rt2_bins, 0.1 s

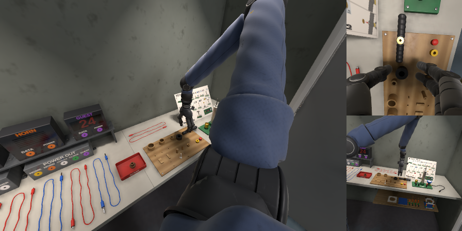R 430 -764 98, 0 0 -100, -93 36 0, 60, tips 0 -42 176, 15 40 178, -15 40 178. Base. Head -57 33. Camera 101 -84 700, 45 -70 -55, -84 -54 0

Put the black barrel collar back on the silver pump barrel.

0 133 138 121 128 128 128 154 128 128 128 128 128 128 128 128 128 128 128 128 128 128
